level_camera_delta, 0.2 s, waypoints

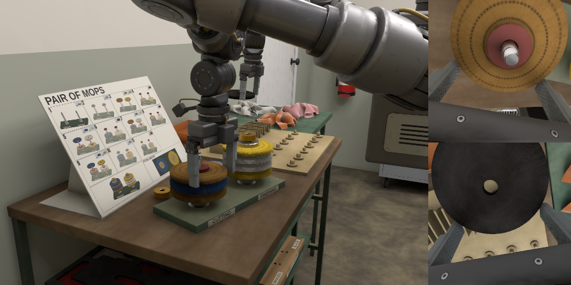R 136 240 1480, -6 100 6, 51 -3 86, 107. L -1 300 783, 0 100 0, 67 0 74, 107. Camera 405, 0 28 96, 100 0 0

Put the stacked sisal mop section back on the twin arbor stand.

R500501500500499500490 L500500500500500500503
